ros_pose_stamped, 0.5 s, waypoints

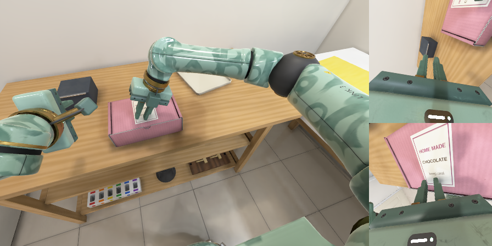R 557 11 90, 0 47 -88, 0 -88 -47, 17. L 534 170 191, 87 3 -49, -49 0 -87, 15. Base. Camera 193 -23 465, 60 -19 -78, -30 -96 0
right_pose: {position: {x: 0.5566, y: 0.0107, z: 0.0897}, orientation: {x: -0.971, y: -0.001, z: -0.003, w: 0.240}}
right_gripper: {position: 0.0167}
left_pose: {position: {x: 0.5337, y: 0.1702, z: 0.1910}, orientation: {x: -0.615, y: 0.607, z: -0.346, w: 0.365}}
left_gripper: {position: 0.0151}
base: {forward: 0.0000, left: 0.0000, turn_left: 0.000}

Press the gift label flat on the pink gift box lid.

right_pose: {position: {x: 0.5562, y: 0.0112, z: 0.1027}, orientation: {x: -0.971, y: -0.002, z: 0.000, w: 0.239}}
right_gripper: {position: 0.0176}
left_pose: {position: {x: 0.5341, y: 0.1702, z: 0.1905}, orientation: {x: -0.616, y: 0.607, z: -0.346, w: 0.365}}
